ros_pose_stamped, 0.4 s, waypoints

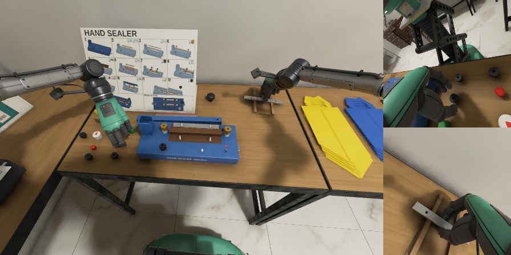R 695 -255 24, 1 0 -100, 99 -13 1, 16, tips 15 32 125, 24 62 126, 6 62 126, -10 40 66, -21 40 59. L 443 283 40, 0 0 -100, 83 56 0, 33, tips 16 -22 125, 24 -71 125, 7 -70 125, -10 -40 66, -21 -39 60. Base. Head 4 43. Camera 151 6 495, 61 6 -79, 8 -100 -1
right_pose: {position: {x: 0.6952, y: -0.2548, z: 0.0238}, orientation: {x: 0.751, y: 0.660, z: 0.003, w: 0.001}}
right_gripper: {position: 0.0155}
right_thumb: {thumb_x: 0.0154, thumb_y: 0.0316, thumb_z: 0.1251}
right_index: {index_x: 0.0241, index_y: 0.0623, index_z: 0.1258}
right_middle: {middle_x: 0.0063, middle_y: 0.0619, middle_z: 0.1260}
right_ring: {ring_x: -0.0100, ring_y: 0.0404, ring_z: 0.0660}
right_little: {little_x: -0.0211, little_y: 0.0395, little_z: 0.0593}
left_pose: {position: {x: 0.4428, y: 0.2829, z: 0.0404}, orientation: {x: 0.471, y: 0.882, z: 0.000, w: 0.001}}
left_gripper: {position: 0.0332}
left_thumb: {thumb_x: 0.0157, thumb_y: -0.0225, thumb_z: 0.1248}
left_index: {index_x: 0.0235, index_y: -0.0709, index_z: 0.1251}
left_middle: {middle_x: 0.0066, middle_y: -0.0704, middle_z: 0.1249}
left_ring: {ring_x: -0.0099, ring_y: -0.0404, ring_z: 0.0663}
left_little: {little_x: -0.0210, little_y: -0.0388, little_z: 0.0597}
base: {forward: 0.0000, left: 0.0000, turn_left: 0.000}
head: {pan: 0.077, tilt: 0.746}

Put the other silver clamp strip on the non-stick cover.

right_pose: {position: {x: 0.6954, y: -0.2548, z: 0.0270}, orientation: {x: 0.751, y: 0.660, z: 0.003, w: 0.001}}
right_gripper: {position: 0.0004}
right_thumb: {thumb_x: 0.0163, thumb_y: 0.0483, thumb_z: 0.1196}
right_index: {index_x: 0.0232, index_y: 0.0569, index_z: 0.1231}
right_middle: {middle_x: 0.0054, middle_y: 0.0537, middle_z: 0.1226}
right_ring: {ring_x: -0.0099, ring_y: 0.0404, ring_z: 0.0630}
right_little: {little_x: -0.0211, little_y: 0.0395, little_z: 0.0563}
left_pose: {position: {x: 0.4429, y: 0.2829, z: 0.0403}, orientation: {x: 0.471, y: 0.882, z: 0.000, w: 0.001}}
left_gripper: {position: 0.0335}
left_thumb: {thumb_x: 0.0155, thumb_y: -0.0226, thumb_z: 0.1248}
left_index: {index_x: 0.0236, index_y: -0.0713, index_z: 0.1252}
left_ring: {ring_x: -0.0099, ring_y: -0.0405, ring_z: 0.0662}
left_little: {little_x: -0.0207, little_y: -0.0387, little_z: 0.0598}
base: {forward: -0.0001, left: -0.0001, turn_left: 0.000}
